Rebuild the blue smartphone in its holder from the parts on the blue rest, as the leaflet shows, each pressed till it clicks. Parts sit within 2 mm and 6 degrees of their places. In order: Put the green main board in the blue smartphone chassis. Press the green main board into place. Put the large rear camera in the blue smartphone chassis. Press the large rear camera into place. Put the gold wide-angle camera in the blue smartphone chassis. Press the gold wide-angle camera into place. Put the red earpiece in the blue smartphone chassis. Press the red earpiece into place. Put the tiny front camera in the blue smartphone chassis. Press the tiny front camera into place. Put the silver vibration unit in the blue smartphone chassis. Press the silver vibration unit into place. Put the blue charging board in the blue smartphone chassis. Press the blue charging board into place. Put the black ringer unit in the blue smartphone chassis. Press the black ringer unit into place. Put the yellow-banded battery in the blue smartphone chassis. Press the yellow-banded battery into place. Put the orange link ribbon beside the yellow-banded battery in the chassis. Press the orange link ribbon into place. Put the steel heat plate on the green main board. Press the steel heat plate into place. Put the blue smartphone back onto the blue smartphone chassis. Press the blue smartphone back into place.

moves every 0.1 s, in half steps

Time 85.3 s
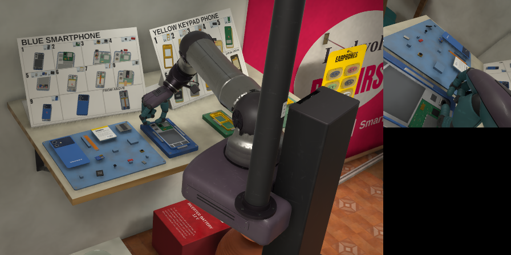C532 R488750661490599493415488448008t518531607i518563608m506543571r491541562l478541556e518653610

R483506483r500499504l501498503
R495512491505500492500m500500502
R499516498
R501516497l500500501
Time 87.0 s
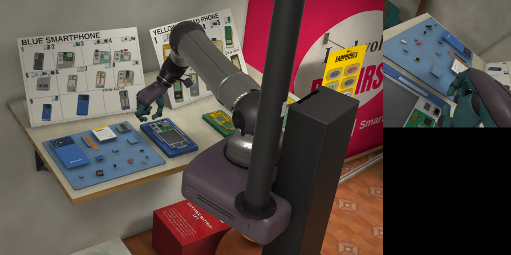C532 R486745660497600497415496448007t517531606i518563608m507543574r491540566l478539559e512646606

R495500453500494500500t501503499i501497499m500501499r499501499l500500499
R490500423501492502500t500501500i500499500m500501501r499500500l501500500
R488500402501492502500t500502499i500498499m500501500r500500499
R488500389499490503500t500499500i500501500m500500501r500500501e459442454
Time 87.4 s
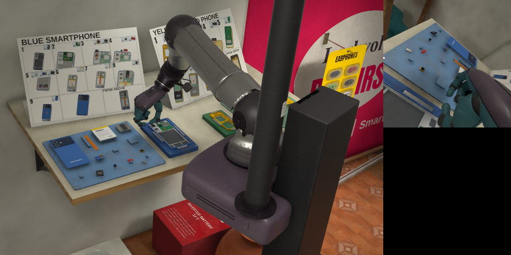C532 R485746650497600498417496445005t517532606i518561607m507544574r490540566l479539559e508639602

R487502385498490501500t500501499i500498499m500500499r500500499
R489508397498490501500t500503499i500497499m500500497r500500497l500500497
R490518412498492501500
R497524441500494500500t500499501i500501501m500500502r500500501l500500501
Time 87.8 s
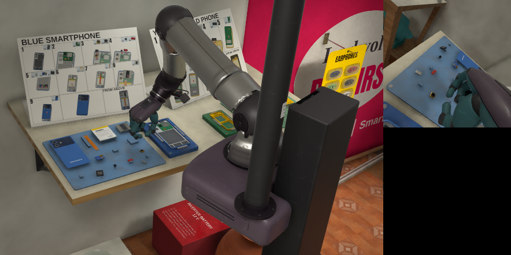C532 R482747633496600497420495441002t517535605i518559606m507544571r490540563l479540557e503631595

R498526467m500500502r500500502l500500502
R501518485
Rm500500501r500500501l500500501
hold
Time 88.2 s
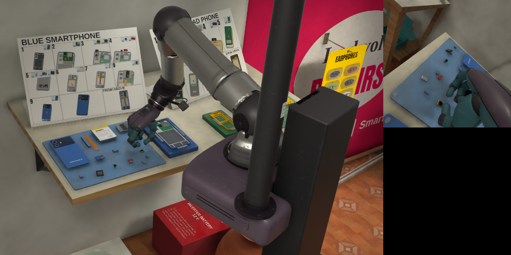C532 R482751628496600497421495439005t517533606i518561608m507544573r490540565l479539559e501632595

hold
R502510499498500501500
R502520499
R502526499e497528508
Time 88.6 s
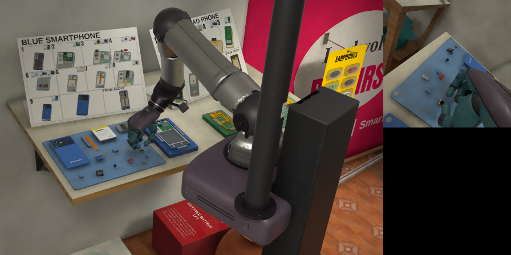C532 R482753628496600496421495439005t517533606i518561608m507544574r490540566l479539560e502633595

R502524499e496524506
R500518500e495520504
R501514497
hold
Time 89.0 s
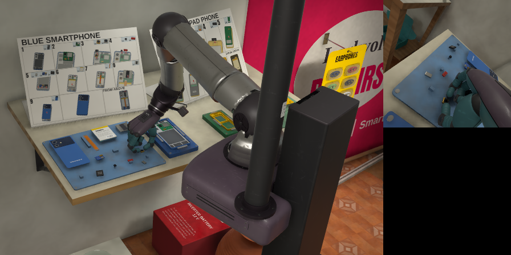C532 R482756628496600496421495439005t517533606i518561608m507544574r490540566l479539560e501637596

hold
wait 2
Rt500505500i500495500
hold
Ri500495500
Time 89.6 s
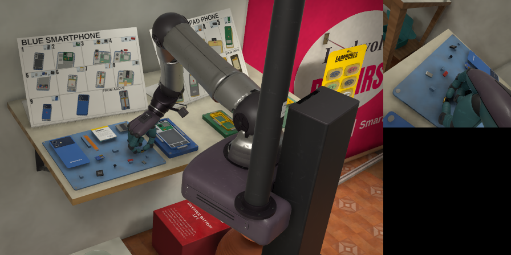C532 R482756628496600496421495439001t517535606i518558608m507544574r490540566l479539560e501637596

Rt500498500i500499500
Rt501501498i501497498m500500499r500501499l500500499
Rt501502498i501496497m500500497r500500497l501500497
R502496499i501496498
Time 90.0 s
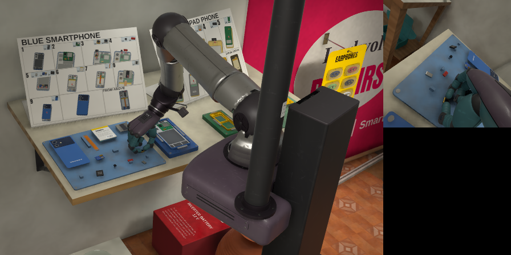C532 R482756628496600496421495439001t518534606i519557608m507544573r490540565l479539559e501637596

R503488501t500504498m500500497r500500497
R503474503m500500497r500500497l500500498
R503462503m500500497l500500498
R508452516499502503500m500500497r500500497l500500498
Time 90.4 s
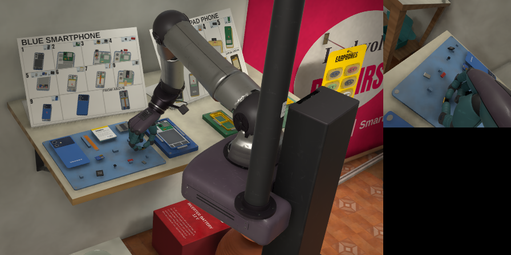C532 R482753629496600496421495439001t518534606i519557608m507544569r490540561l479539555e501634596

R514448537498504505500m500500497l500501498
R524454564497506508500e534504528
R531472582495508508500m500500497r500501498l500501498e541530540
R535488592493508509500
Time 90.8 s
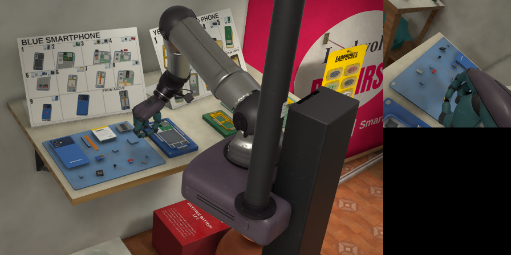C532 R485746637493600495419491442001t518535606i519557608m507544566r490540559l479540553e506633599

R536496595493508509500
R534502590495508510500m500501500r499501499
R530510580495510510500
R523516560497508508500
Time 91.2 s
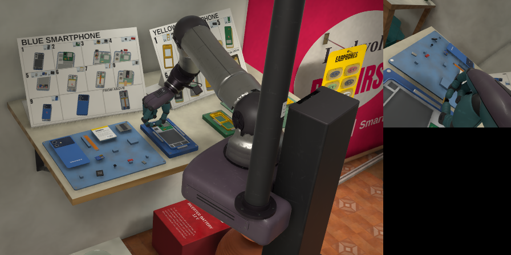C532 R491746652487599491417484446001t518535606i519557608m507544565r490541558l478541552e516643607

R513520536498506505500
R508516516
R503510503
hold
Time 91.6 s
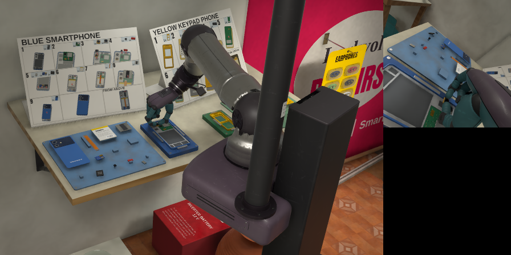C532 R492749657484598490416482449002t518535606i519557608m507545565r490541557l478541552e520649610

hold
hold
hold
R501506497500502500500
R501514497500504500500
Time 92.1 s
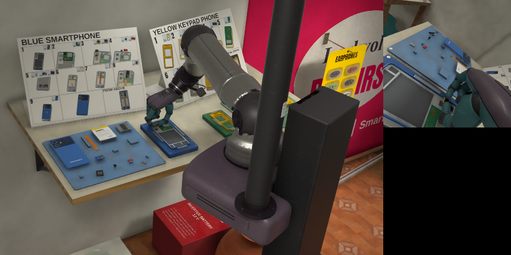C532 R492750657484598491416482449002t518535606i519557608m507545565r490541557l478541552e520650610

R501516497498506501500
R499514498
R499508498500502500500
hold
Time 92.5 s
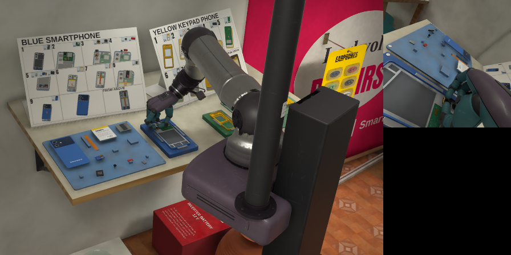C532 R492752657484598490415481451002t518535606i519557608m507545565r490541557l478541552e521651611

R501500497
hold
hold
Rt500502499i500498499
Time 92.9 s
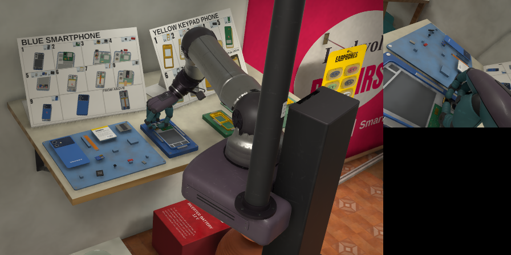C532 R492752657484598491415482451002t518535606i519557608m507545565r490541557l478541552e521651610

Rt501500500i500499500
Rt500498500i500502500
Rt500497501i500503500
Rt500497501
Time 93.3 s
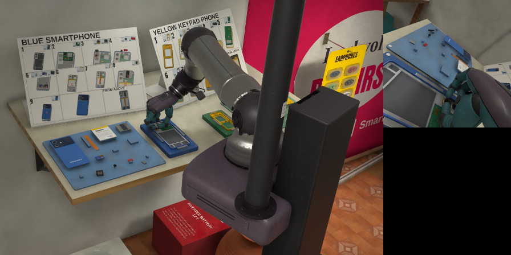C532 R492752657484598491415482451004t518534606i519560608m507545565r490541557l478541552e521651610

Rt500497501
R502496499
R502488499e493500498
R499484496503500497500t500498500
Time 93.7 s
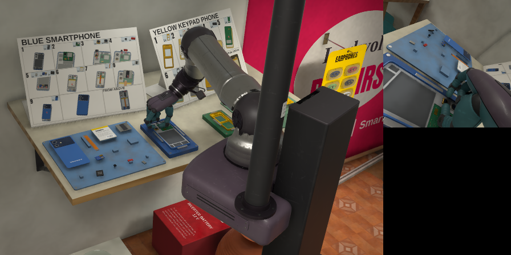C532 R492751657484598490415482451006t518531606i519560608m507545565r490541557l478541552e521651610

R491486493507498489500t500501500i500501500m500500502r500500502l500500501
R485492489511496483500m500499505r500500503
R482498486511496479500m500500506r500499503l501497503
R484502487510496481500m499500506r500500502l501499505
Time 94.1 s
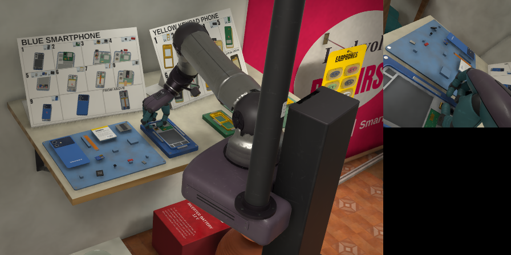C532 R490750656494600495414492449005t518532606i519561608m507544570r490541560l479539555e515647607

R492508490m499500504r500500502
R498514494504500494500m500499503r500500502
R501516497r500500502l500500502
R502516499m500500501r500500502
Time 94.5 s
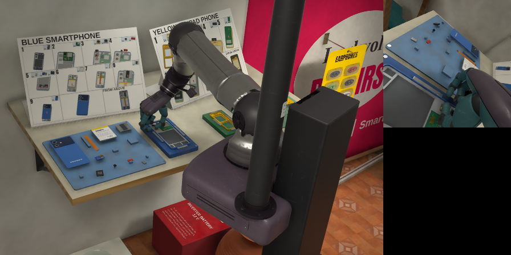C532 R490752655498600498414497448004t518533605i519561608m506543574r490541563l479539558e512646606

R501518497r500500502
R501518497r500500502
Rt499498503
R499506496
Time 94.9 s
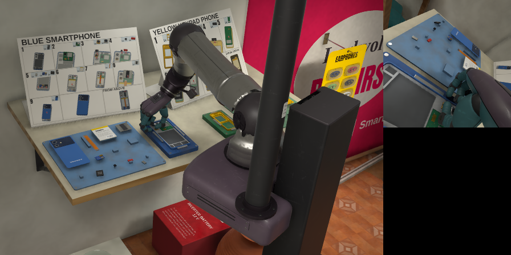C532 R490753656498600498414498448003t518535603i519561608m506544574r490541565l478539559e512647606

R499494496t499497505r500499501
R499474496t499496505
R499454496t499496505
R501450497t499498502
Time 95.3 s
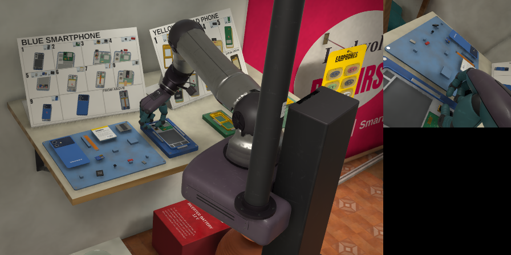C532 R489749655498600498414497448007t517531609i519561608m506544574r490540566l478539559e512644605

R501462497t500501499
hold
hold
Rt500501499
hold
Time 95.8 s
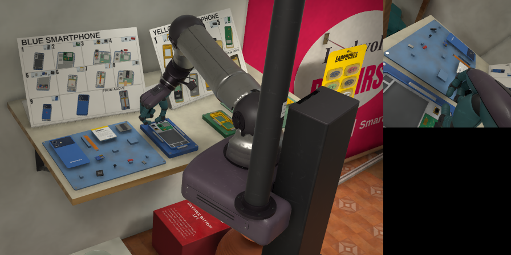C532 R490745655498600498414497448005t517532607i519561608m506544574r490540566l478539559e512641605

R500498496t500498499i499502499
R494498479500502500500e485490489
R486498456500506500500e474474478
R474500426500508500500e462456463
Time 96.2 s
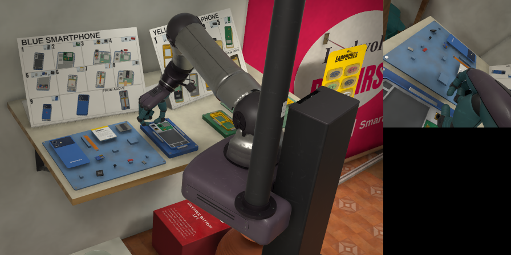C532 R488746652498600498414497450008t517530606i518563607m506544574r490540566l478539559e510639603

R466500406501508502500e460446455
R462500388501508502500e459440447
R460500383500510500500e460442445
R458500379500510500500e464444443
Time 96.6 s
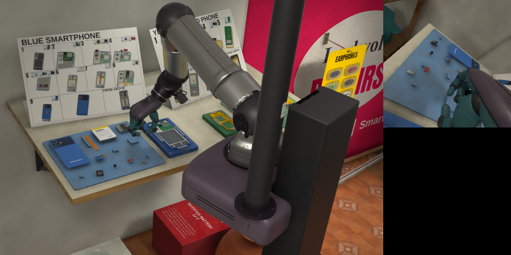C532 R481746634497600498411497455008t517530606i518563607m506544574r490540566l478539559e503630595

R460500383498508501500e467450446
R464508394498508501500
R472516414498508501500
R481524443500506500500
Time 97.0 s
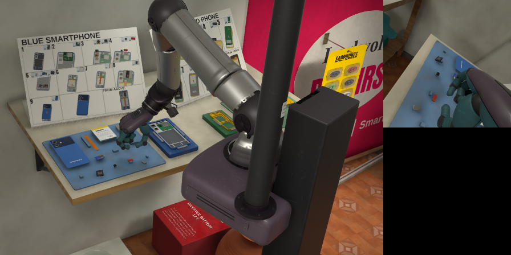C532 R475747617497600498409496459008t517530606i518563607m506544574r490540566l478539559e498623587

R492524469
R497518486
hold
R501502497
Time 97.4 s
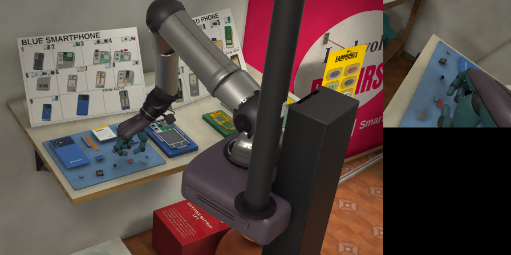C532 R474750615497600498409496460008t517530606i518563607m506544574r490540566l478539559e497624587

hold
hold
R502510499498502501500
R502522499
R502528499
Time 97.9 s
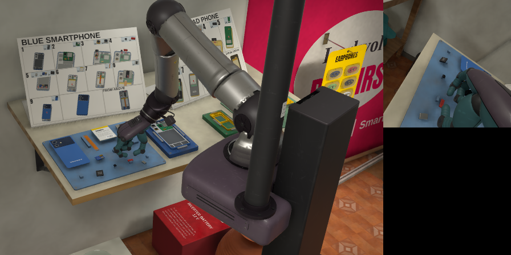C532 R474753615497600497408496461008t517530606i518563607m506544574r490540566l478539559e497625588

R502526499
R502518499
R502512499
R502508499
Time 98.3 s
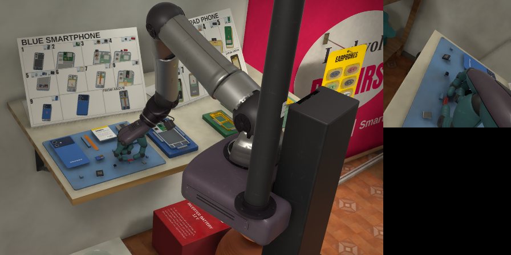C532 R474756615497600497408496461008t517530606i518563607m506544574r490540566l478539559e497628589

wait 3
R502498499
hold
hold
R503498501
hold
hold
R504498499t500505500i500496500
R504496499
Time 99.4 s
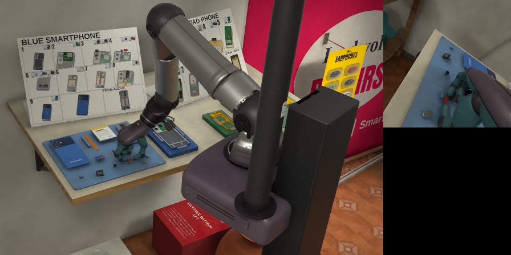C532 R474756615497600497408496461007t517531606i518563607m506544574r490540566l478539559e497628590

Ri500495500
Rt500501500i500498500
Rt501500499i501498499
R502498499t501502498i501496498m500500497r500500497l500500498
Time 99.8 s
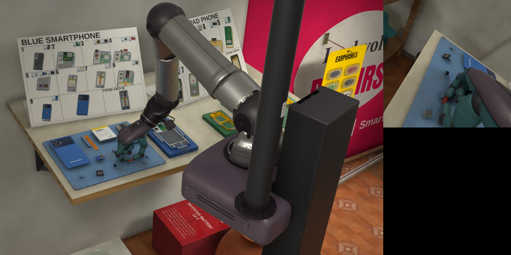C532 R474756615497600497408496461004t517533607i518561608m506544574r490540566l478539559e497628590

R503492501l501500497
R503482501t500504498i500496498m500500497r500500497e496490491
R503468503m500500497r500500497l501501498
R505458507m500500497r500500497l500500498
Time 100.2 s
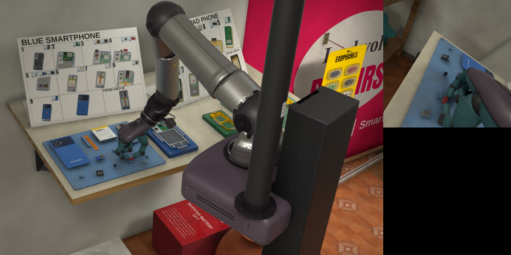C532 R474754615497600497408496461004t517533606i518560608m506544570r490540562l479540556e497626589

R512450527502498499500m500500497l500500498
R522450552501496497500m500500497r500501497l500500498
R536464583501494497500
R544480605501492497500i501496498m500500497l500501498e523532538
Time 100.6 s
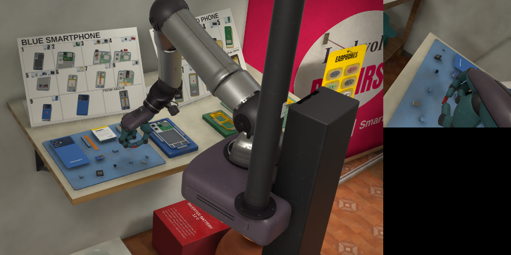C532 R477746622497600498409497459004t517533606i518560608m506544566r490540559l479540554e500623589

R552494619501492497500e525554550
R553498623503490497500m500501498r500501499l500501499
R553500623503492497500
R553500623503492497500
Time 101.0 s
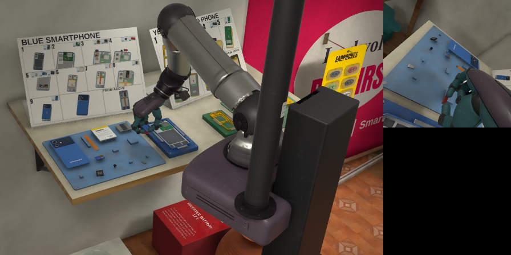C532 R486745643499600499411499454005t517533606i518560608m506544564r490541558l478541552e505632597

R553500623501492497500
R552500621503492497500e556590558
R543506603503492497500
R534514579503492497500
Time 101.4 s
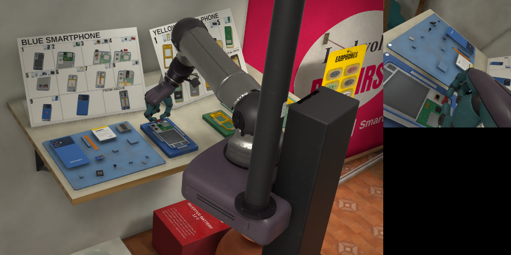C532 R495746663501600500413501450005t517533606i518560608m506545564r490541558l478541552e515645607

R520518548
R511518524
R505512507
hold
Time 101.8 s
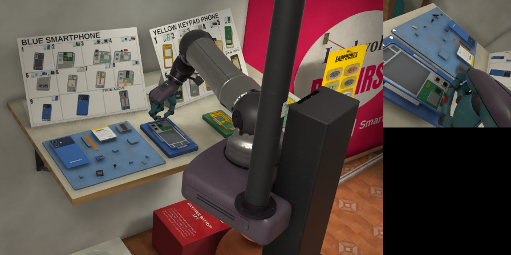C532 R497749669502600500414502448005t517533606i518560608m506545564r490541558l478541552e519654610

hold
R499500498
hold
hold
R500504500500488500500
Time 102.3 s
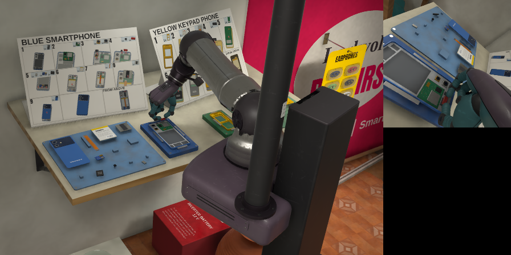C532 R497749669502600500415502448005t517533606i518560608m506545564r490541558l478541552e520654610

R498510501502478499500
R498514501500478500500
R497512499
hold
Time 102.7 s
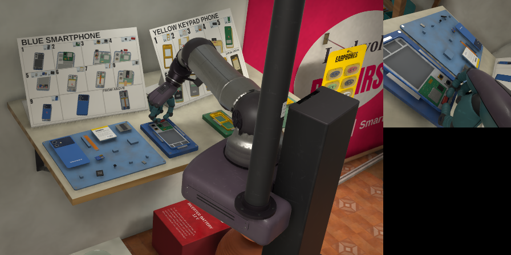C532 R497751670502600501420502439005t517533606i518560608m506545564r490541558l478541552e521659611

hold
R501500497
hold
hold
hold
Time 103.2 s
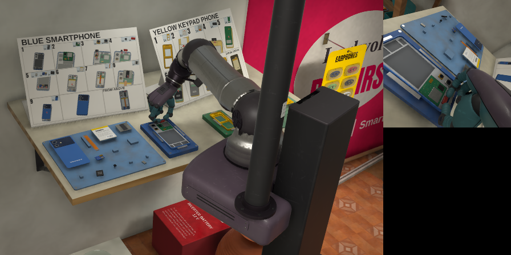C532 R497752670502600501421502439005t517533606i518560608m506545564r490541558l478541552e522660611

hold
hold
R500498496
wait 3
Rt500503499i500497499r500501499
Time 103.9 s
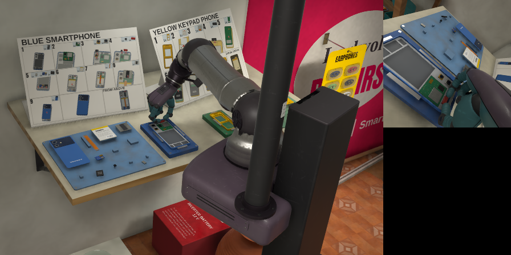C532 R497752670502600501421502439005t517533606i518560608m506545564r490541558l478541552e521660611

Rt500501500i500499500r500501500
Rt500499500i500501500r500499500
Rt500496500i500503500r500499500
Rt500494500i500506500
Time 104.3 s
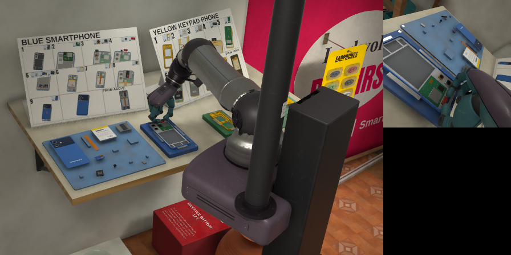C532 R497752670502600501421502439008t517531606i518562608m506545564r490541558l478541552e521660611

Rt500492500i499509500m500499505r500500503l501498502
Rm500499507r500500504l501498503
Rm500499507r500499503l500499506
R499496498m500500505r500500502l500500504
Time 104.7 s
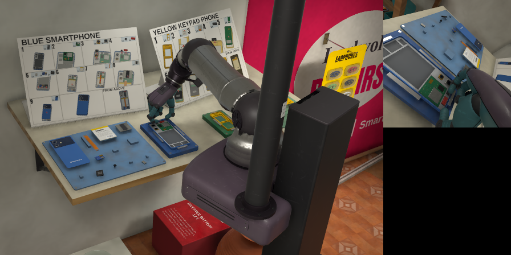C532 R497752670502600501421502439018t517524606i517570608m506543571r490541561l478539557e521660611

R499490498m500500504r500500502l500500503
R501484497r500500502l500500502
R511486502497506503500r500500502
R522494507495512508500r500500502
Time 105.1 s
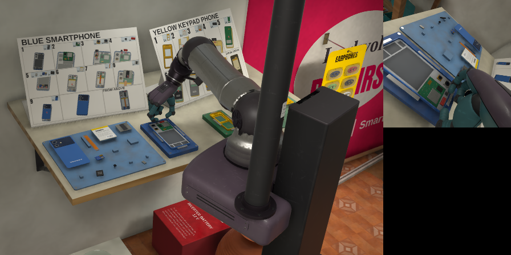C532 R497750670501600500420501441018t517524606i517570608m506543574r490541564l478539559e521659611

R530500510492518512500r500500502
R530504512492518514500l501500500
R522510509493514511500r500500501
R511514502
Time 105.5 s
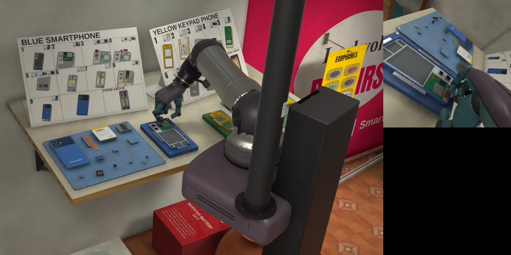C532 R501751672494600496415493448018t517524606i517570608m506543574r490541565l479539559e528661613

R503518497499502503500
R498518494
R495518493
R495520493i499501501
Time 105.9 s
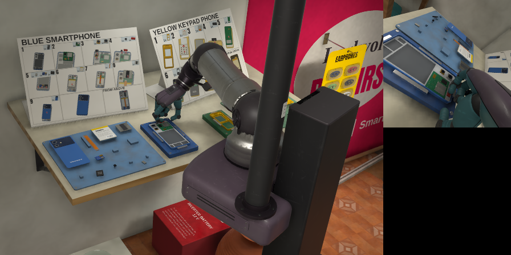C532 R501753671493600495415492449017t517524606i518568606m506543574r490541565l479539559e529664614

R498518494
R500514496i499503503
R504500499i499504504
R509484501i499504505
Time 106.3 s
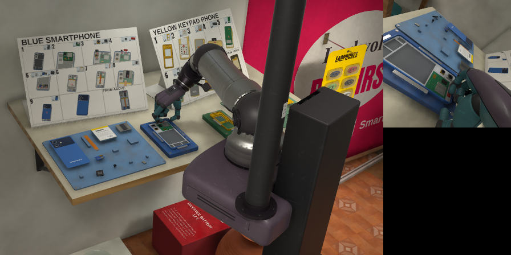C532 R501753671493600495415491449017t517524606i517568605m506543574r490541565l479539559e529664614

R509462501i498505505
R506448500
R501452497i499500500
Ri501498498
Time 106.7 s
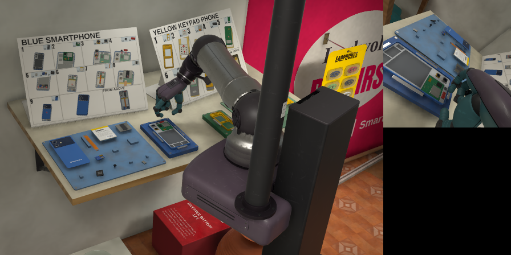C532 R502747672493600496415492449019t517524606i516572610m506543574r490541565l479539559e528658613

hold
hold
hold
R490498478t500510500i500495500e473486491
R477498457e454462481
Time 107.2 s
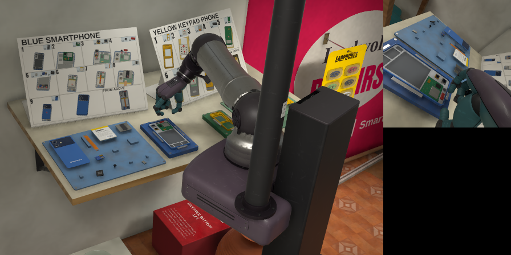C532 R501746671493600495415492449016t517525606i517569608m506543574r490541565l479539559e527656613

R463496431i500495500
R451496411t501499500i501495500
R445496395501500497500t500497500i500495500
R440496386t500498500i500496500
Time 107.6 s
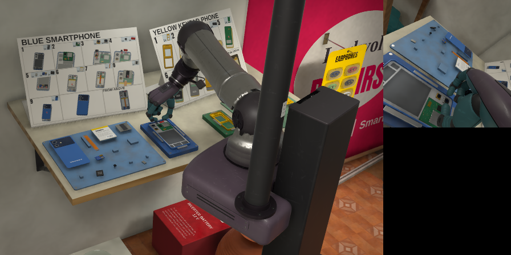C532 R494746659494600496414492449007t518531607i518563608m506543574r490541565l479539559e516644608

R438496382t500502500i500498500e431430443
R436496381t500501499i500498499e437438441
R438496382t500503498i501496498m500500497r500500498l500500498e441444439
R438496382t500500499i500499499m500501500r500500501l500499500e448448441
